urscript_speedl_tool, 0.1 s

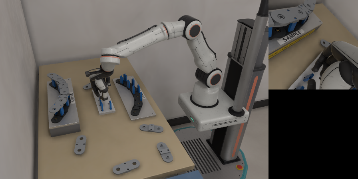R -176 773 1089, 8 99 -12, -54 14 83, 10, tips 25 44 155, 25 90 157, 9 62 105, -14 57 94, -31 55 84. Base. Camera 828, 0 55 83, 100 0 0

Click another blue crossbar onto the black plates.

speedl(in_tool([0.004, 0.006, 0.029, -0.04, 0.01, -0.04]), a=5)
rq_move(236)
set_thumb([0.000, 0.000, 0.000])
set_index([0.000, 0.000, 0.000])
set_middle([0.000, 0.000, 0.000])
set_ring([0.000, 0.000, 0.000])
set_little([0.000, 0.000, 0.000])
set_base([0.000, 0.000, 0.00])
